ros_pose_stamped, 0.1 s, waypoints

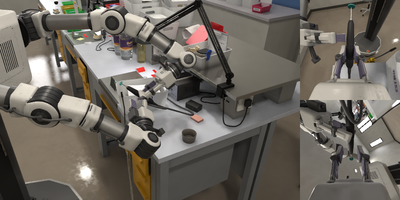R 587 144 225, -46 87 18, -65 -19 -74, 40. L 592 197 211, -60 -63 -48, -66 74 -15, 21. Camera 908 -651 738, -28 81 -52, 95 32 -1
right_pose: {position: {x: 0.5872, y: 0.1435, z: 0.2250}, orientation: {x: -0.636, y: 0.074, z: 0.439, w: 0.630}}
right_gripper: {position: 0.0399}
left_pose: {position: {x: 0.5918, y: 0.1967, z: 0.2109}, orientation: {x: 0.270, y: -0.818, z: 0.239, w: 0.449}}
left_gripper: {position: 0.0215}

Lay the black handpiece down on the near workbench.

right_pose: {position: {x: 0.5850, y: 0.0996, z: 0.2272}, orientation: {x: -0.635, y: 0.077, z: 0.444, w: 0.627}}
left_pose: {position: {x: 0.5719, y: 0.2099, z: 0.2156}, orientation: {x: 0.203, y: -0.852, z: 0.186, w: 0.444}}
left_gripper: {position: 0.0000}
